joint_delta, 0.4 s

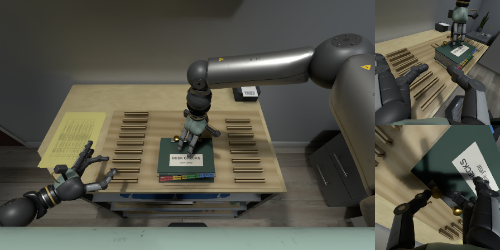R joints 90 14 -109 93 -71 -1 27, 495 -33 111, 0 0 -100, -79 61 0, 23, tips 0 -22 145, 23 78 145, 0 19 146, -23 78 145. L joints 11 95 -87 128 37 19 136, 348 263 173, 66 -69 -30, -72 -69 0, 38, tips 0 29 144, 23 -101 130, 0 -27 147, -23 -102 129. Torso joints 830. Base. Head 0 55. Camera 126 2 726, 57 0 -82, 0 -100 0

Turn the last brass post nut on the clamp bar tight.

R556484430516564546001505t500498499i500500500m500503500r500500500 L501507501507499499501499t500500500i500498499m500500500r500500500 T495 B500500500
